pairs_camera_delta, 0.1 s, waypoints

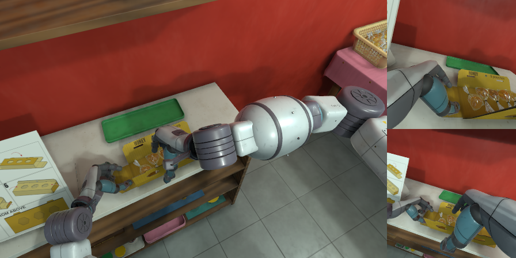R -96 95 700, -33 65 69, -42 -75 51, 58, tips 22 2 153, 22 106 155, 8 54 93. L -248 163 827, 57 4 82, 63 63 -46, 30, tips 23 -23 153, 22 -93 155, 9 -54 93. Base. Camera 782, -1 -59 -81

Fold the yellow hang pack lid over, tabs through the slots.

R: position x=-1 y=+17 z=+29 rotation rx=+3.5 ry=-1.1 rz=+0.8 grip=-18 thumb thumb_x=-1 thumb_y=+14 thumb_z=+0 index index_x=-1 index_y=-11 index_z=+0 middle middle_x=+0 middle_y=+0 middle_z=+0 | L: position x=+1 y=+9 z=+15 rotation rx=-1.1 ry=+0.3 rz=+0.5 grip=+3 thumb thumb_x=-12 thumb_y=+2 thumb_z=+0 index index_x=-2 index_y=+0 index_z=-1 middle middle_x=+0 middle_y=+0 middle_z=+1 | base forward=+0 left=+0 turn_left=+0.0
